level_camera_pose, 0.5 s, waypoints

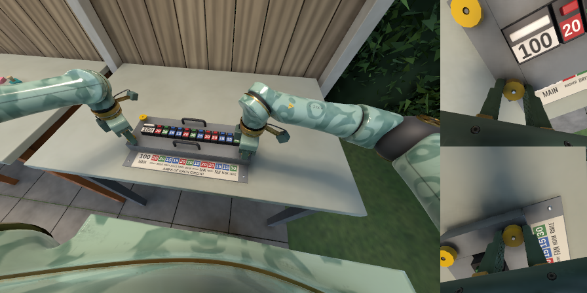R 87 431 265, 0 100 0, -23 0 -97, 27. L -328 431 325, -1 100 -1, 67 0 -74, 29. Base. Head 9 56. Camera 491, 0 83 55, 100 0 0
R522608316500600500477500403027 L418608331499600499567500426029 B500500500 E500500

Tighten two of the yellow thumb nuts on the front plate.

R522608316501600500538500407038 L418607332500600499597500475044 E499500
